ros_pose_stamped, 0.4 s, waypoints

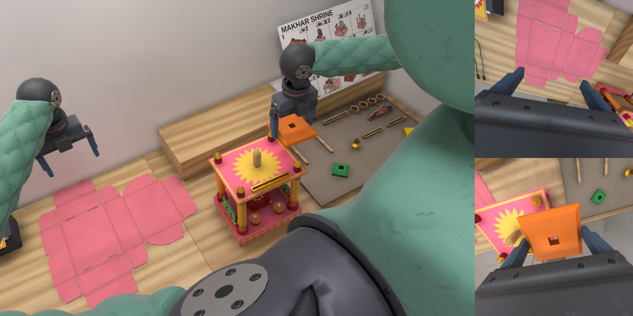R 574 -233 319, 0 0 -100, -13 -99 0, 99. L 809 302 318, 0 0 -100, 0 -100 0, 110. Base. Camera 7 294 1043, 57 -35 -74, -56 -83 -4
right_pose: {position: {x: 0.5744, y: -0.2329, z: 0.3187}, orientation: {x: 0.998, y: -0.065, z: 0.003, w: 0.001}}
right_gripper: {position: 0.0987}
left_pose: {position: {x: 0.8088, y: 0.3018, z: 0.3180}, orientation: {x: -1.000, y: 0.000, z: 0.001, w: 0.000}}
left_gripper: {position: 0.1100}
base: {forward: 0.0000, left: 0.0000, turn_left: 0.000}

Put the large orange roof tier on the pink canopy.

right_pose: {position: {x: 0.5818, y: -0.1422, z: 0.3416}, orientation: {x: 0.998, y: -0.057, z: 0.001, w: 0.003}}
right_gripper: {position: 0.0891}
left_pose: {position: {x: 0.8090, y: 0.3029, z: 0.3175}, orientation: {x: -1.000, y: 0.000, z: 0.001, w: 0.000}}
